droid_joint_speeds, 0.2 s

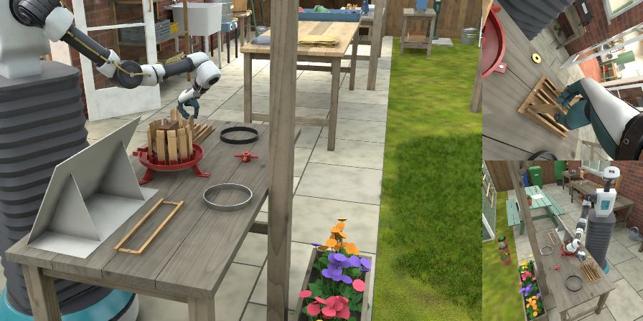R joints 39 12 57 50 -103 -126, 534 -219 894, 30 17 -94, -50 87 0, 19, tips 15 30 125, 24 64 126, 7 64 126, -10 40 66, -21 39 60. Torso joints 461. Base. Camera -606 -1721 1509, 63 67 -40, 72 -69 -1

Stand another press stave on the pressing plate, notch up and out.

[-0.01, -0.01, -0.01, -0.01, 0.01, -0.01, 0.80, 0.000, 0.000, 0.000, 0.000, 0.000, 0.000, 0.000, 0.000, 0.000, 0.000, 0.000, 0.000, 0.000, 0.000, 0.000, 0.000, 0.000, 0.000, 0.00]
